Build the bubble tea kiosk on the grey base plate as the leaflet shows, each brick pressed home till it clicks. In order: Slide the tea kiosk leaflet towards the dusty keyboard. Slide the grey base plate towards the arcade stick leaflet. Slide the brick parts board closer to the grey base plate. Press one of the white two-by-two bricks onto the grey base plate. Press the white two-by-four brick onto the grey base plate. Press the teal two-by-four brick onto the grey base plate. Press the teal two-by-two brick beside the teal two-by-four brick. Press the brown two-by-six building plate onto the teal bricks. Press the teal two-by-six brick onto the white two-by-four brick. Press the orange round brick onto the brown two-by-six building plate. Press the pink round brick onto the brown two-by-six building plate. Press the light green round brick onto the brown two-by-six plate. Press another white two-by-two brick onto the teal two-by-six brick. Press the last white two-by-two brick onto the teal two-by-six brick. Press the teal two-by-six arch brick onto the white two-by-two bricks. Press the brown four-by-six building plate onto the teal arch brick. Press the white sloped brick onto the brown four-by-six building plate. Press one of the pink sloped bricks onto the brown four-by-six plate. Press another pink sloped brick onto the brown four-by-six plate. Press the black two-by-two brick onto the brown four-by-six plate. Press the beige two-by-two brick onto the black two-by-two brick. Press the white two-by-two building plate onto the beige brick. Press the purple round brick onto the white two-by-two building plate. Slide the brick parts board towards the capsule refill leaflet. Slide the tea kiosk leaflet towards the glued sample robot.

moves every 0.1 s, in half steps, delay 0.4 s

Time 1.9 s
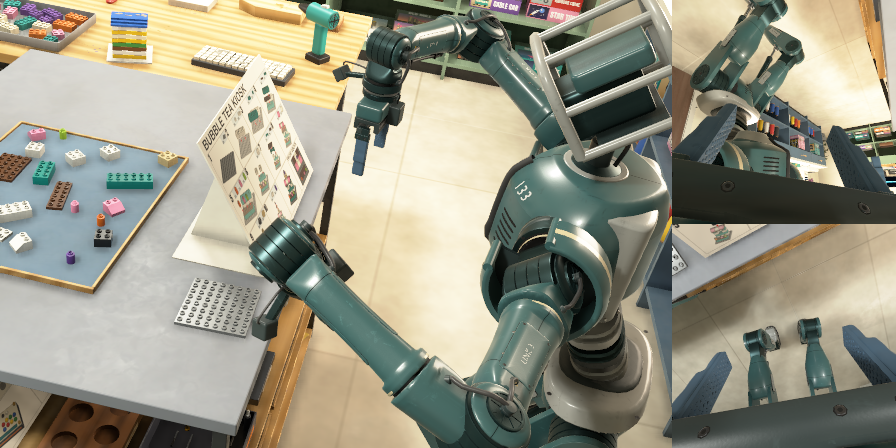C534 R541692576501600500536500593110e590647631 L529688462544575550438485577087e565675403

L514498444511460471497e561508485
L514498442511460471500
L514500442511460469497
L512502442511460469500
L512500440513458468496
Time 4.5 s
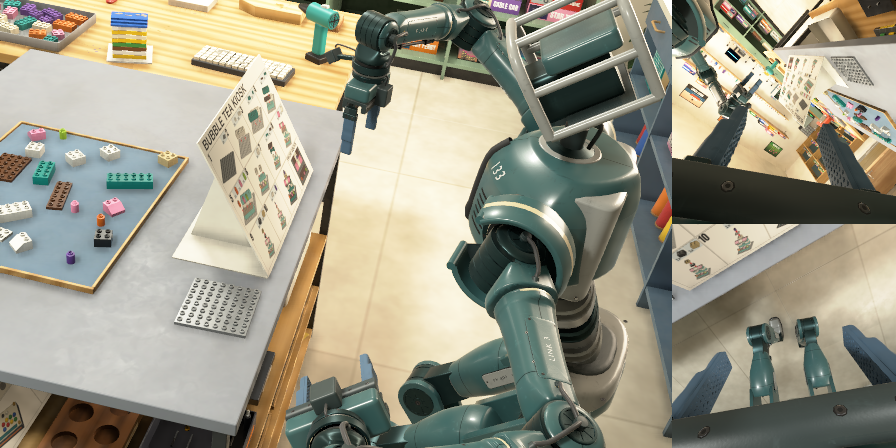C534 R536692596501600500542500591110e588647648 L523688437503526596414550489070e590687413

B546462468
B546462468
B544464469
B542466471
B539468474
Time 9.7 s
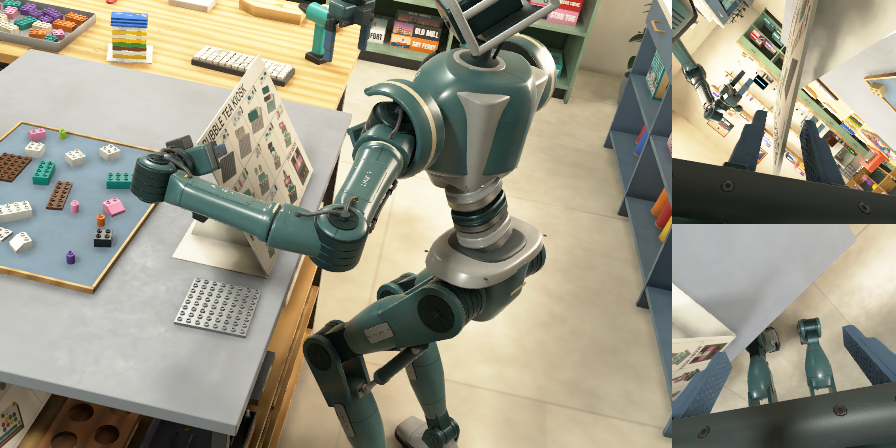C534 R531692694501600500566500575110e596647728 L470693570532526591415550516030e526687504

hold
L500500500500500502500
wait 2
L500500502
L501500504
L503500513
L505500524
L505500536
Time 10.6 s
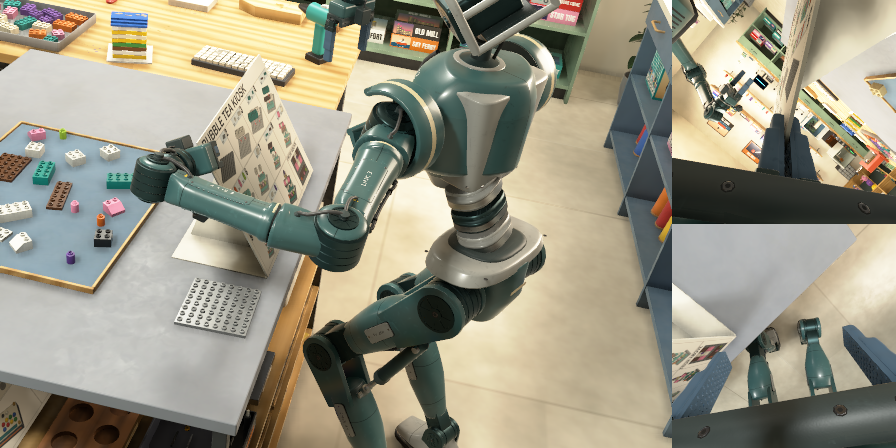C534 R531692694501600500566500575110e596647728 L470693570532526591415550515003e526687504

L506500548
L510500559
L511500564
L512500568
L512500568e482502506
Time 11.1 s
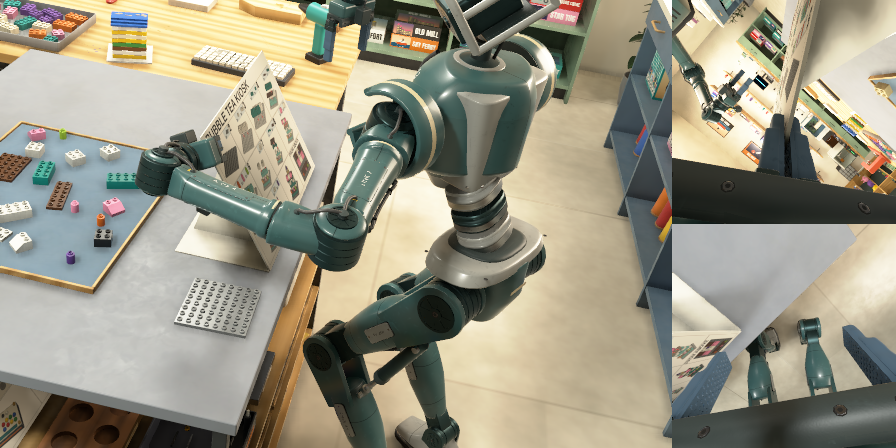C534 R531692694501600500566500575110e596647728 L471693576532526591415550516003e525687504

L511500570e478500507
L510500568e476498509
L512500568
L512500568
L512502568
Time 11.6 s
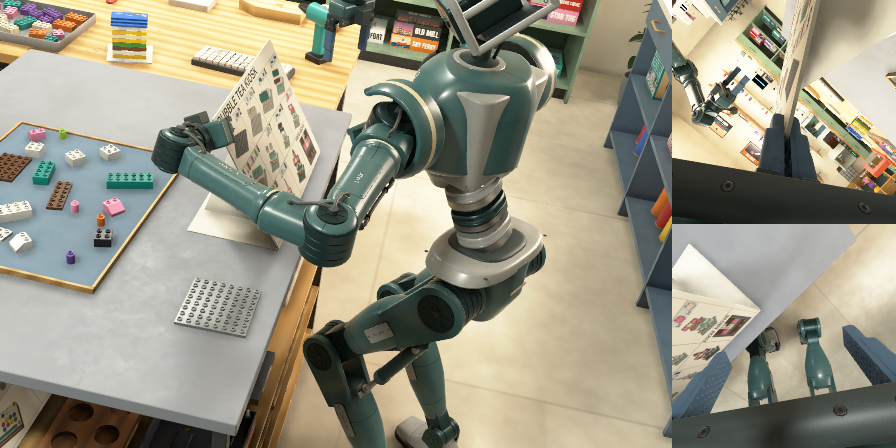C534 R531692694501600500566500575110e596647728 L475693595532526591415550516003e522686505

L510500568
L510500568
L511500570
L511500570498500502500
L512500568
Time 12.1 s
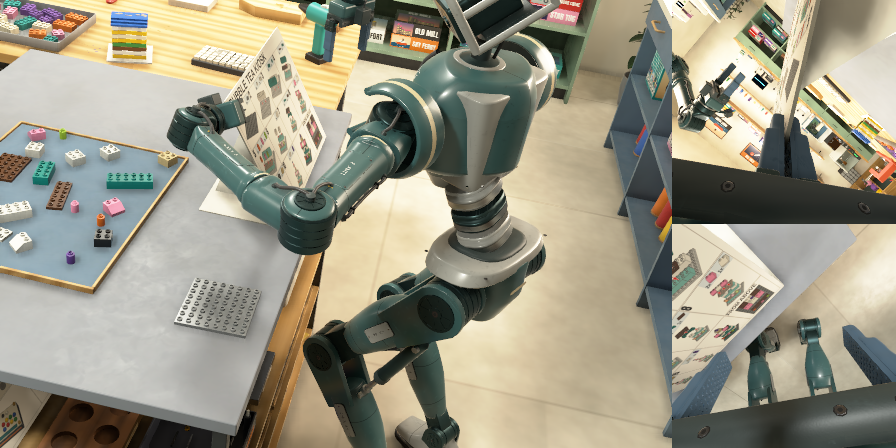C534 R531692694501600500566500575110e596647728 L478693614532526591415550516003e513684509

L512502568
L512502568
L512500568
L511500570
L512500568
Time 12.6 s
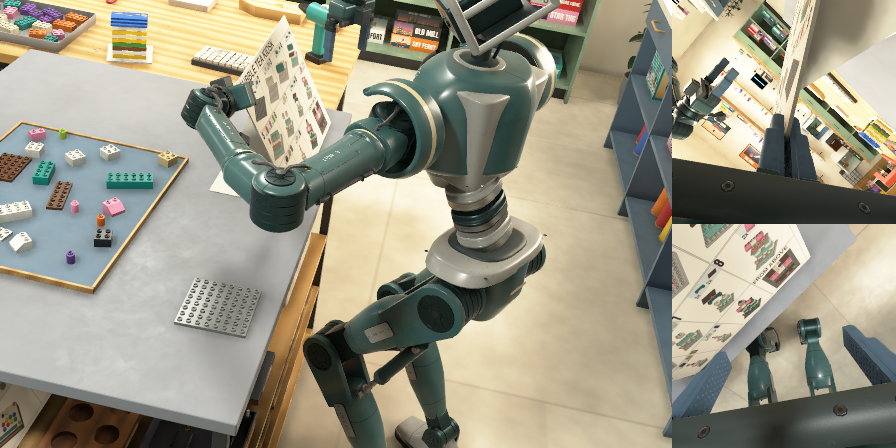C534 R531692694501600500566500575110e596647728 L481693633532526591415550516003e501680516

L509502561
L507502553
L507502542
L506500528
L502500517
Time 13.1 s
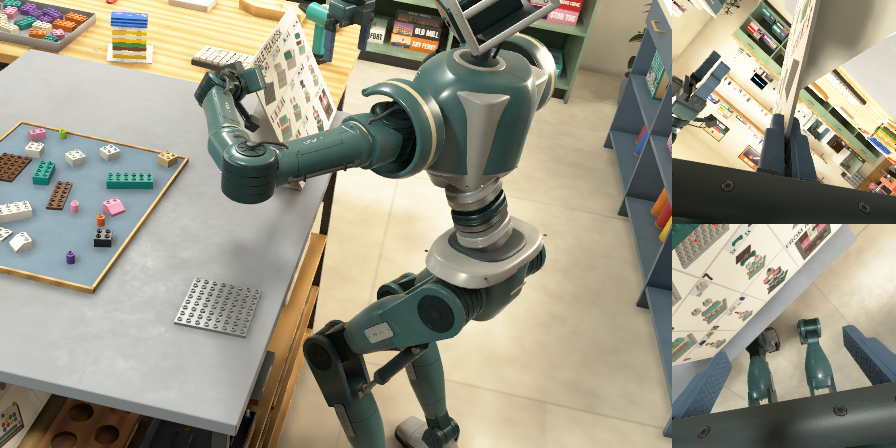C534 R531692694501600500566500575110e596647728 L485693652532526591415550516003e489677528

hold
hold
L500502500
hold
hold
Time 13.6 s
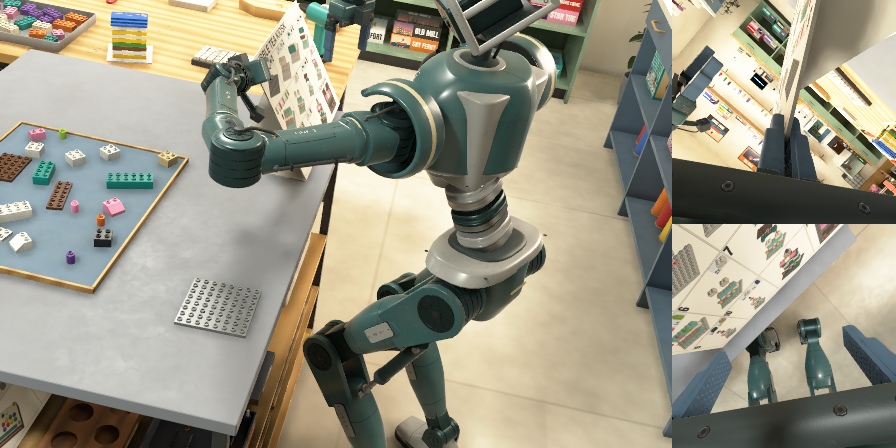C534 R531692694501600500566500575110e596647728 L487693661533526591415550516003e483675537

hold
L500502500498498502532
hold
hold
L500500500500500502500
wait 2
L496498489500500500504
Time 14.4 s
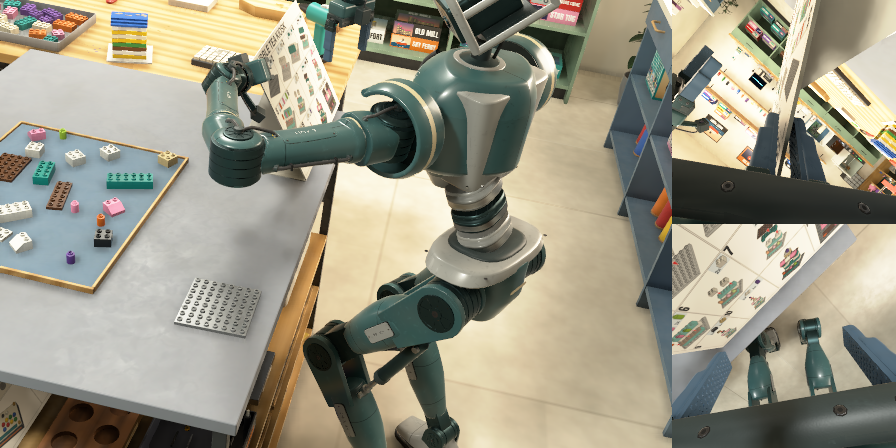C534 R531692694501600500566500575110e596647729 L487693661532527591415550515017e483675537

L489492467
L482484449500500500507
L480480440
L478488430495498497505
L482504414485492493500
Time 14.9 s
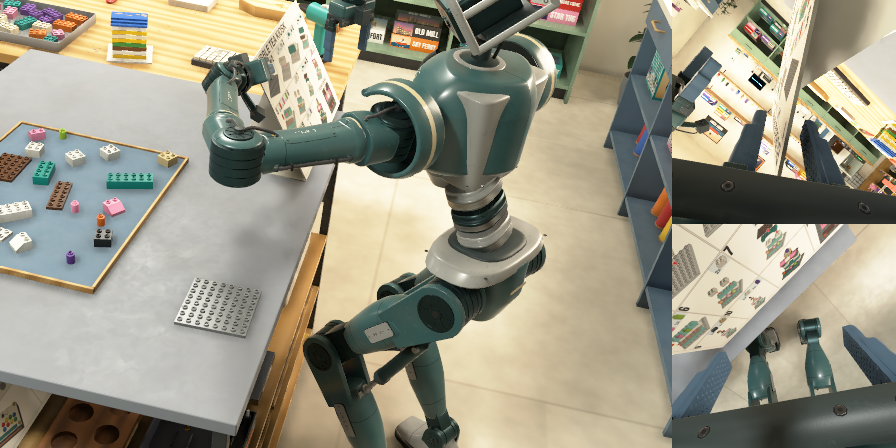C534 R531692694501600500566500575110e596647728 L486693660532527591414549515035e483675536

L485522400472486488504e564522440
L491540392460480485500e570528443
L493550384453476482504
L495552382451474479500
L495554380451474479505
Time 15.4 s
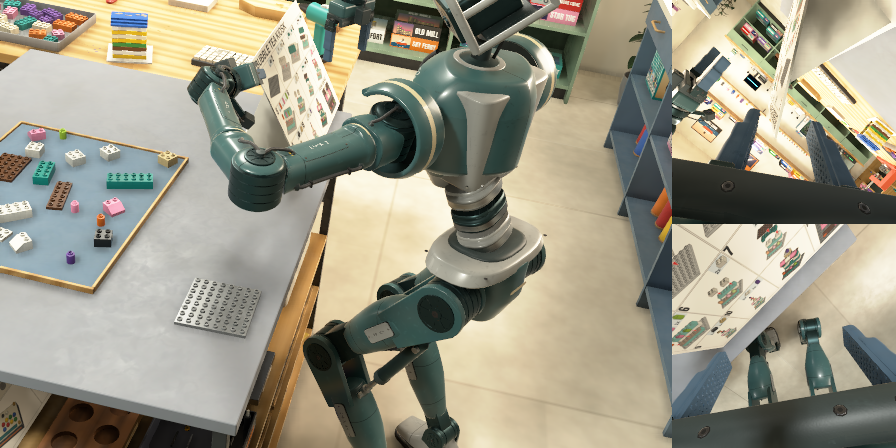C534 R531692694501600500566500575110e596647729 L481690641529531590415552510047e494678522

L495552380451476481500
L495550380451476481504e548500478
L497550381451476479500e541498482
L498552377451476479503e536490487
L500550379451476481500e534482487
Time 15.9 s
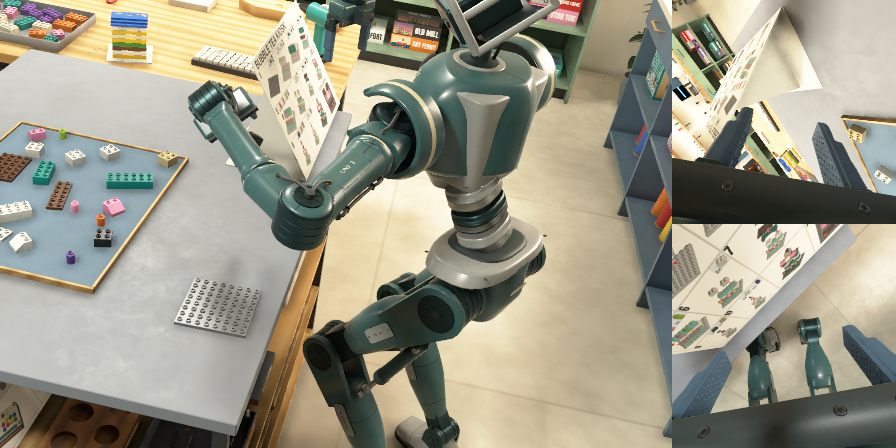C534 R531692694501600500566500575110e596647728 L478703610518562576428561467060e513683509

L504552378451476481500e531478490
L510554379451476481500e528480492
L513556384455476482503e526476493
L517558385455478482500e519476496
L518558387457478482500e513476499
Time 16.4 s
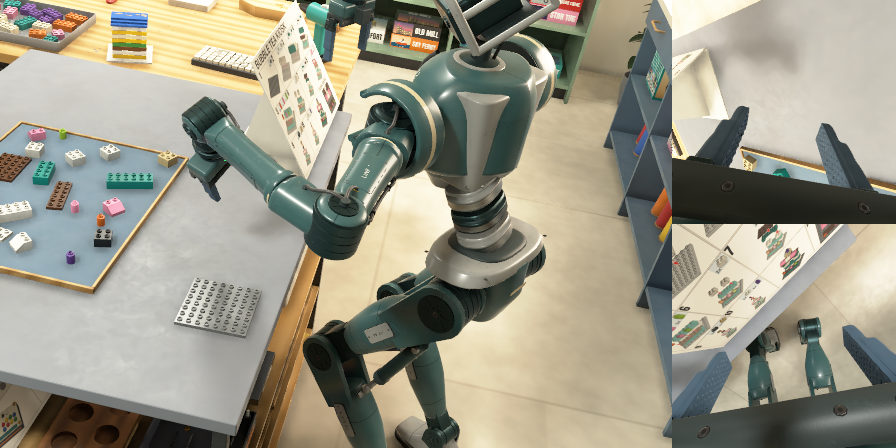C534 R531692694501600500566500575110e596647728 L478717576517587546450548428067e525681504

L519554394459478483500e511476498
L520546410464484486500e506480499
L513532439475490491500
L505516468487494495500
L503506488
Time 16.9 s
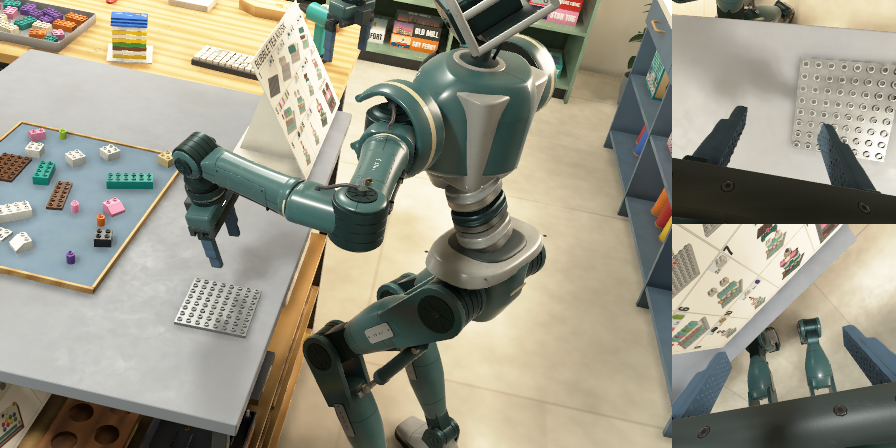C534 R531692694501600500566500575110e596647728 L481732544527596511476518405070e532675502

hold
L500500500
hold
L498508502
L493522503
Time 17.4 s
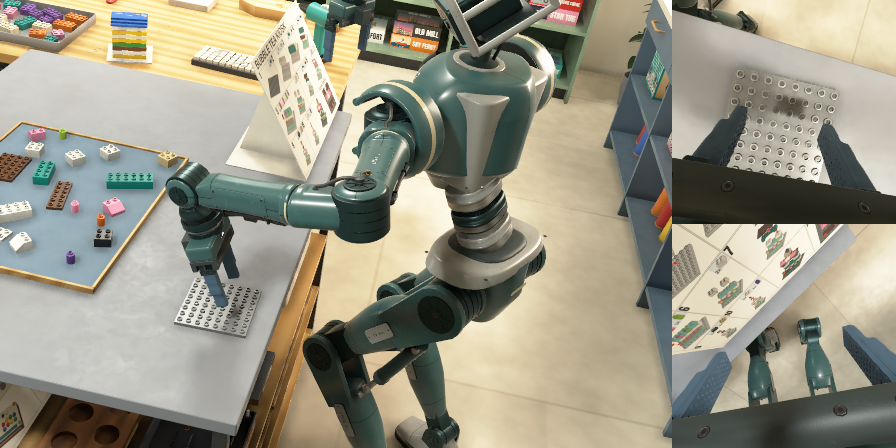C534 R531692694501600500566500575110e596647728 L484740529534594495486500401070e533671502

L491528502
L494528501
L496524501
L498520502500502502500
L500514500
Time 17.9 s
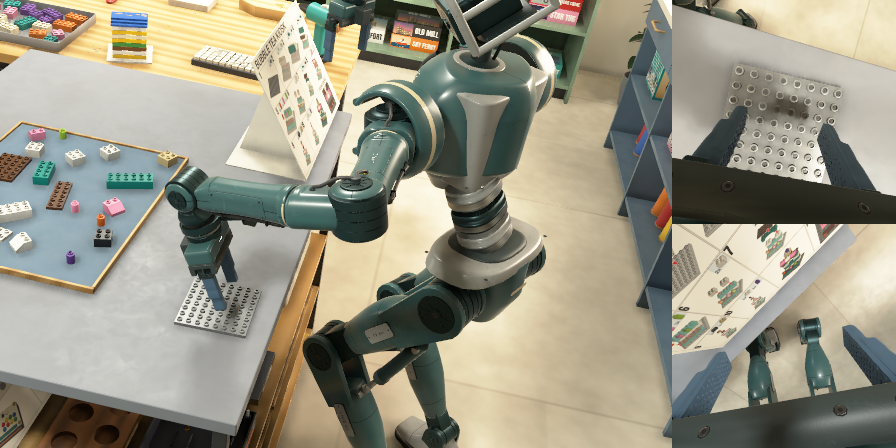C534 R531692694501600500566500575110e596647728 L483743529534594495486500401070e532672502

L500512500500500500500
L500510500
hold
hold
L498508500
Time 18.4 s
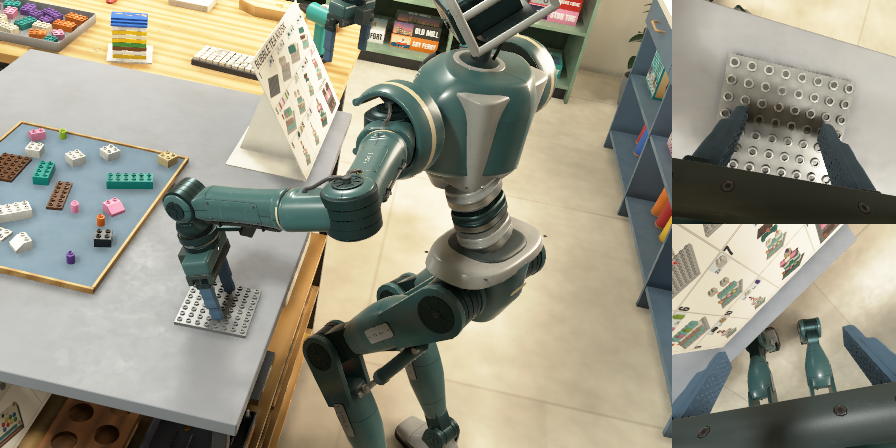C534 R531692694501600500566500575110e596647728 L483748530534594495485500401070e529672503

L497506497
L492506490
L485506484e498508500
L476506476
L468506467
L462504457
L455504451
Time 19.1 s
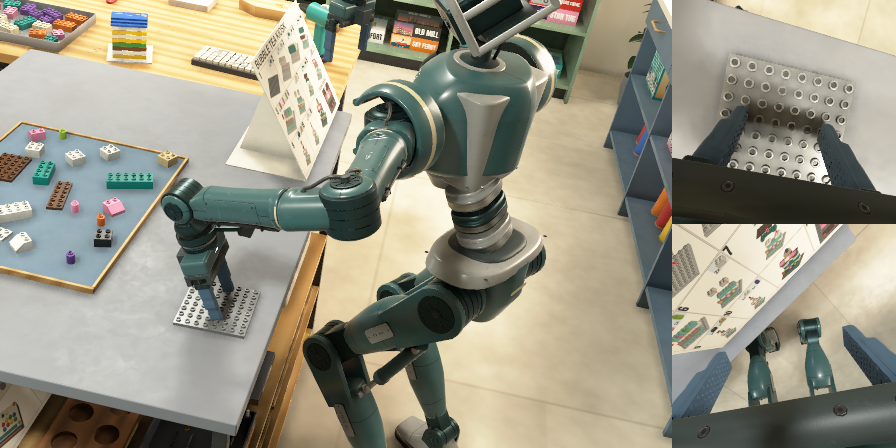C534 R531692694501600500566500575110e596647728 L482748529534594495485500401070e528672503

L448504446
L445504443e464512513
L445504441e458518515
L445504441
L448504446
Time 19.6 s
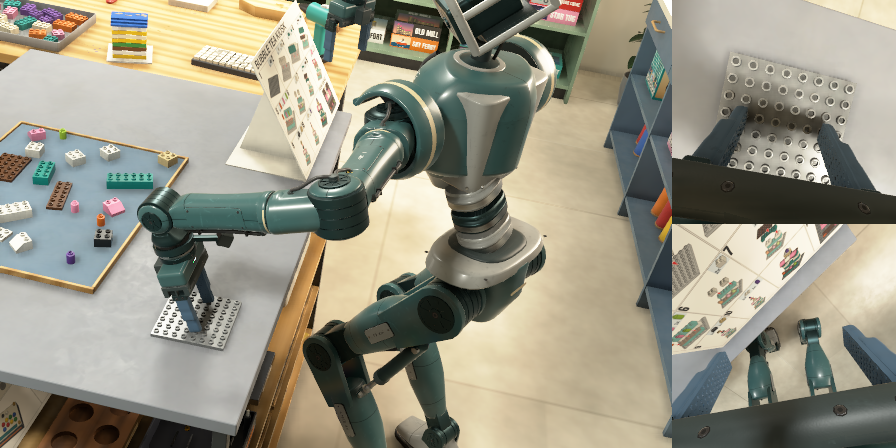C534 R531692694501600500566500575110e596647728 L473748519534594495485500401070e523673505

L452504449
L460504457
L466504466
L475504474
L481502482
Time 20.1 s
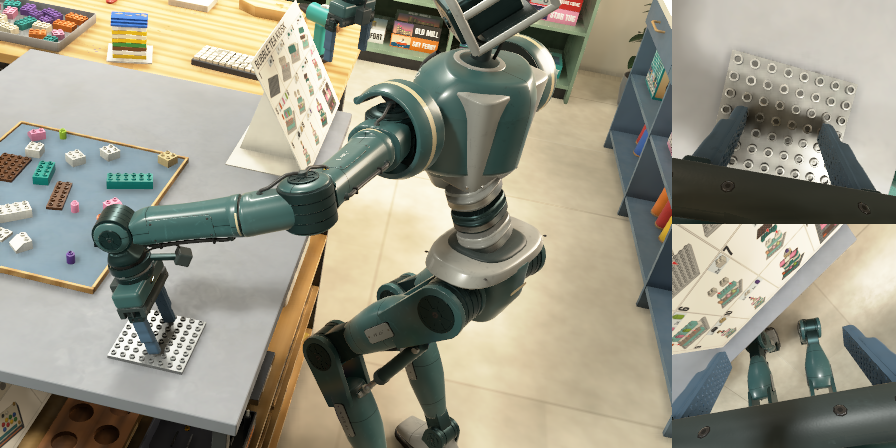C534 R531692694501600500566500575110e596647728 L458748504534594494485499401070e511676510

L490502492
L497500497
L500486500502500500500
L496468499502500502500
L483452502502500511500
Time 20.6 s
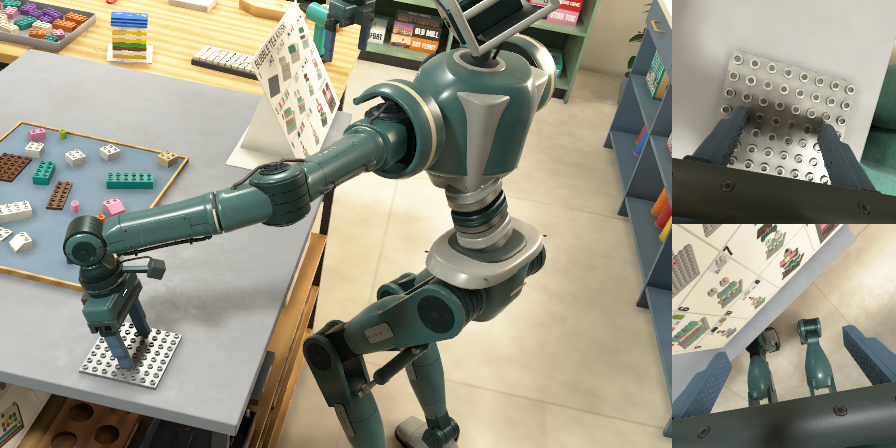C534 R531692694501600500566500575110e596647728 L450748495534594494485499401070e501678516

L468444505504500517500
L455440509505500524500
L447440507504500528500
L447442507504500529500
L449446507504500528500
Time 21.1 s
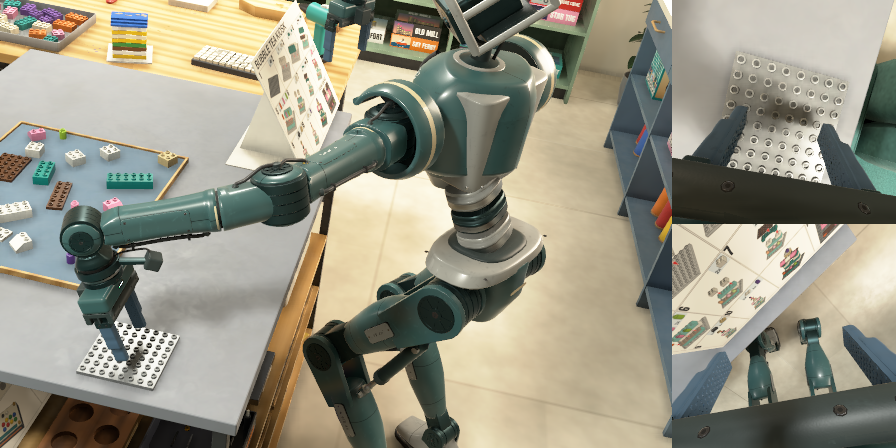C534 R531692694501600500566500575110e596647728 L447742495531595495485500401070e503677515

L462458506502500519500
L476474505501500513500
L489488502
hold
hold
